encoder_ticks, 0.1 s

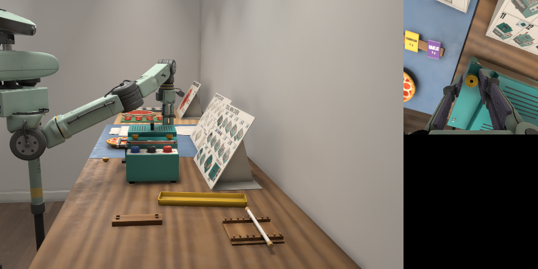R joints -35 113 -87 59 -71 104 48, 466 566 176, 0 0 -100, 75 -66 0, 34. Torso joints 618. Base. Camera 1209 -1003 473, -34 92 -20, 94 35 2
1648,3338,1059,2718,1239,3236,2598,34,618,0,0,2048

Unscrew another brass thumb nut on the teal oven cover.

1648,3355,1029,2717,1267,3221,2956,34,618,0,0,2048
